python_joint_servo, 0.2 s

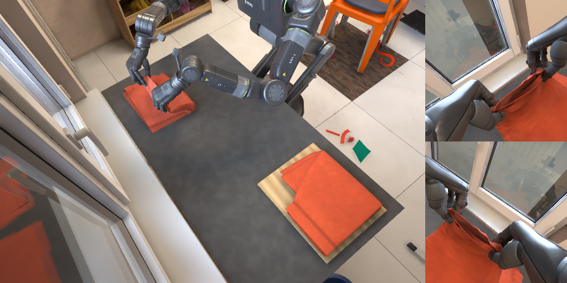R joints 71 28 -52 90 47 -67 39, 641 -78 138, 8 25 -96, 97 22 14, 3, tips 16 36 125, 22 54 127, 3 53 126, -13 47 122, -27 49 109. L joints 65 20 -42 88 40 -73 33, 645 61 138, 8 -25 -97, -97 22 -13, 2, tips 17 -31 125, 20 -48 125, 5 -49 125, -12 -48 121, -28 -49 109. Torso joints 187. Base. Camera 862 778 1009, -25 -44 -86, -79 61 -8
right.servo_j([1.234, 0.492, -0.909, 1.566, 0.821, -1.177, 0.680])
right.gripper.move(0.003)
right.move_thumb(0.016, 0.036, 0.125)
right.move_index(0.022, 0.054, 0.127)
right.move_middle(0.003, 0.053, 0.126)
right.move_ring(-0.013, 0.047, 0.122)
right.move_little(-0.027, 0.049, 0.109)
left.servo_j([1.141, 0.358, -0.731, 1.530, 0.702, -1.274, 0.575])
left.gripper.move(0.002)
left.move_thumb(0.017, -0.031, 0.125)
left.move_index(0.020, -0.048, 0.125)
left.move_middle(0.005, -0.049, 0.125)
left.move_ring(-0.012, -0.048, 0.121)
left.move_little(-0.028, -0.049, 0.109)
torso.move(0.187)
base.move(0.000, 0.000, 0.000)

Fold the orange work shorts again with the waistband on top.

right.servo_j([1.237, 0.460, -0.915, 1.476, 0.823, -1.131, 0.635])
right.gripper.move(0.000)
right.move_thumb(0.018, 0.060, 0.115)
right.move_index(0.020, 0.037, 0.120)
right.move_middle(0.004, 0.045, 0.123)
right.move_ring(-0.013, 0.047, 0.121)
left.servo_j([1.152, 0.330, -0.737, 1.437, 0.702, -1.223, 0.532])
left.gripper.move(0.000)
left.move_thumb(0.018, -0.056, 0.116)
left.move_index(0.020, -0.035, 0.119)
left.move_middle(0.005, -0.043, 0.122)
left.move_ring(-0.012, -0.048, 0.120)
